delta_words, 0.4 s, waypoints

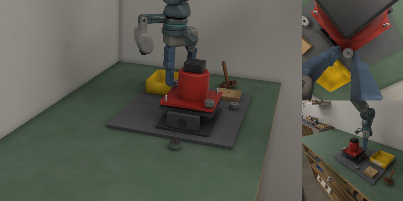R 73 399 1188, 0 100 0, -95 0 -31, 34. Camera 488, 1 36 93, 100 -4 0

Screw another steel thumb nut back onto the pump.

R right 4 near 14 ccw 48
